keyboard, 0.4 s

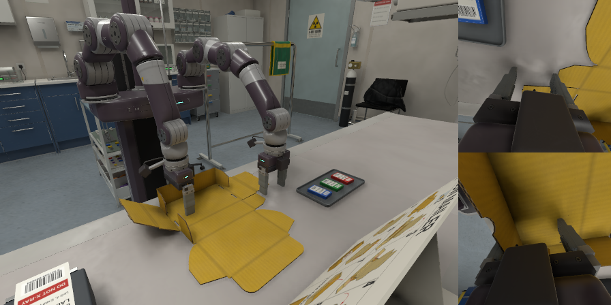R -155 412 599, 0 100 1, 62 1 -79, 91. L 132 406 672, 0 100 2, -82 1 -58, 70. Base. Camera 428, -1 39 92, 100 3 0

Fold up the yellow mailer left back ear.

R> x1 L> f1 s1
